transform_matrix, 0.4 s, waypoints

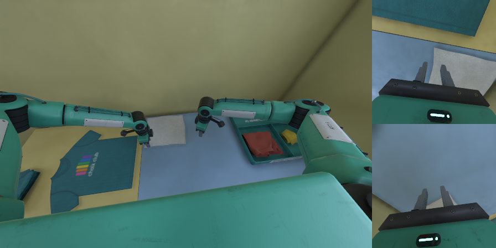R 525 -161 118, 0 -1 -100, -85 53 0, 34. L 532 163 63, 0 0 -100, 100 0 0, 35. Base. Head -8 52. Camera 131 -11 726, 61 -8 -79, -14 -99 0
right matrix: -0.530 -0.848 0.001 0.525 -0.848 0.530 -0.006 -0.161 0.005 -0.005 -1.000 0.118; gripper: 0.034
left matrix: -0.003 1.000 0.002 0.532 1.000 0.003 0.003 0.163 0.003 0.002 -1.000 0.063; gripper: 0.035
base: 0.000 0.000 0.000
head: -0.138 0.907

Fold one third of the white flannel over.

right matrix: -0.121 -0.993 -0.002 0.521 -0.993 0.121 -0.002 -0.060 0.003 0.002 -1.000 0.074
left matrix: -0.003 1.000 0.004 0.532 1.000 0.003 0.002 0.164 0.002 0.004 -1.000 0.047
